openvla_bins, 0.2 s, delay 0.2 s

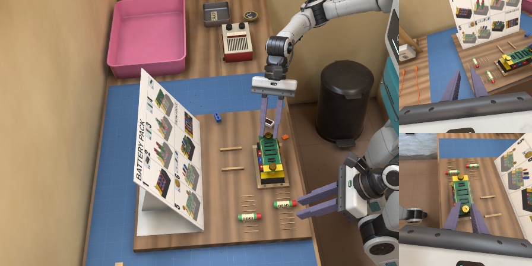R 210 0 1512, -8 98 20, -97 -13 22, 29. L 258 185 1241, -66 38 65, 20 -75 64, 30. Base. Camera 1266, -9 -66 -75

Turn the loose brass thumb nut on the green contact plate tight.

128 127 129 177 134 116 57 128 128 128 128 128 128 59 128 128 128
